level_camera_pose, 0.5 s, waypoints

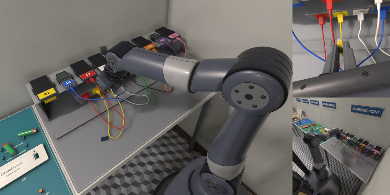R -168 468 496, -41 85 32, 63 0 78, 11. Base. Camera 597, -2 73 68, 100 2 0
R458617374459585532563500578011 B500500500

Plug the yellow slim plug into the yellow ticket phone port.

R423612360464585538573501568000
